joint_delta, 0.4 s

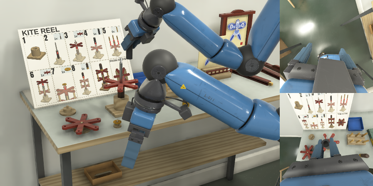R joints -1 17 111 -32 -95 -143, 598 -328 264, 47 -53 -71, -75 -66 -1, 23. L joints -5 15 104 1 -104 -3, 561 171 154, 26 -4 -97, -14 -99 0, 94. Torso joints 687. Base. Camera 525 1033 675, 2 -92 -40, -100 -3 1

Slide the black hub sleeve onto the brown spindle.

R515513479509513494477 L500500499500500500500 B500500500
